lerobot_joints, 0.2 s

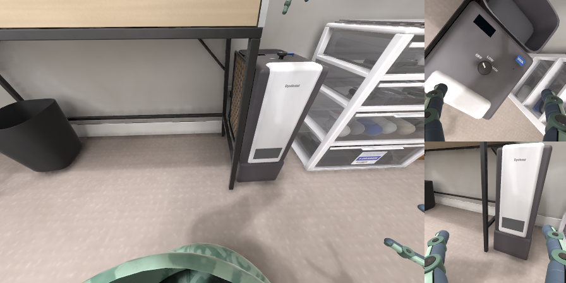R joints 6 19 2 92 110 -70 -19, 366 -112 414, 36 93 -7, 93 -35 8, 83, tips 0 -50 96, 0 49 97. L joints 106 -21 60 62 -69 -93 137, 632 239 671, 28 16 -95, 96 -14 26, 83, tips 0 49 96, 0 -50 96. Torso joints 8. Camera 113 56 648, 55 51 -67, 68 -74 0
{"right_j1.pos": 5.7, "right_j2.pos": 18.7, "right_j3.pos": 2.5, "right_j4.pos": 91.9, "right_j5.pos": 109.9, "right_j6.pos": -70.4, "right_j7.pos": -18.6, "right_grip.pos": 100, "right_thumb_x.pos": 0.0, "right_thumb_y.pos": -49.5, "right_thumb_z.pos": 96.4, "right_index_x.pos": 0.0, "right_index_y.pos": 49.0, "right_index_z.pos": 96.9, "left_j1.pos": 106.5, "left_j2.pos": -20.8, "left_j3.pos": 59.9, "left_j4.pos": 62.4, "left_j5.pos": -68.5, "left_j6.pos": -92.9, "left_j7.pos": 137.5, "left_grip.pos": 100, "left_thumb_x.pos": 0.0, "left_thumb_y.pos": 49.4, "left_thumb_z.pos": 96.4, "left_index_x.pos": 0.0, "left_index_y.pos": -49.6, "left_index_z.pos": 96.5, "t1.pos": 7.7}

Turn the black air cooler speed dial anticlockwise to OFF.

{"right_j1.pos": 5.7, "right_j2.pos": 18.7, "right_j3.pos": 2.5, "right_j4.pos": 92.0, "right_j5.pos": 109.9, "right_j6.pos": -70.4, "right_j7.pos": -18.5, "right_grip.pos": 100, "right_thumb_x.pos": 0.0, "right_thumb_y.pos": -49.5, "right_thumb_z.pos": 96.5, "right_index_x.pos": 0.0, "right_index_y.pos": 49.0, "right_index_z.pos": 96.9, "left_j1.pos": 107.0, "left_j2.pos": -23.1, "left_j3.pos": 58.4, "left_j4.pos": 66.9, "left_j5.pos": -69.0, "left_j6.pos": -93.8, "left_j7.pos": 135.7, "left_grip.pos": 100, "left_thumb_x.pos": 0.0, "left_thumb_y.pos": 49.4, "left_thumb_z.pos": 96.5, "left_index_x.pos": 0.0, "left_index_y.pos": -49.9, "left_index_z.pos": 96.4, "t1.pos": 7.7}
